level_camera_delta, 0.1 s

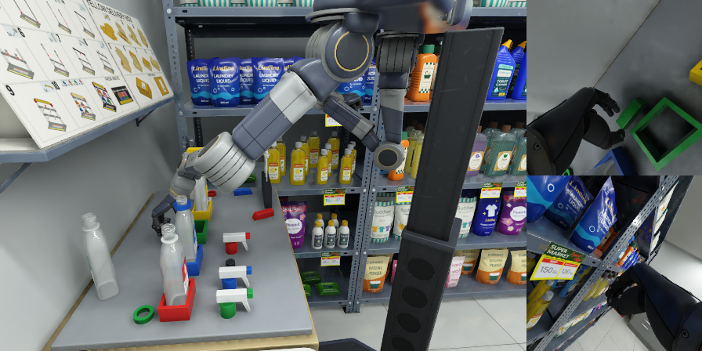R 360 188 1168, 50 76 41, 59 -65 48, 0, tips 15 41 124, 24 50 125, 7 50 125, -10 41 60, -21 40 55. L -291 488 775, 14 98 -12, 98 -15 -12, 34, tips 15 -23 124, 24 -71 125, 6 -71 125, -10 -40 66, -22 -39 60. Base. Camera 563, 0 36 93, 100 1 0

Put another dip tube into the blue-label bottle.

R500500500500500500501t500503499i499498499m500498499r500500501l500500500 L498506499500500501499t500501500i500500500m500500500r500500500l501500499 B500500500
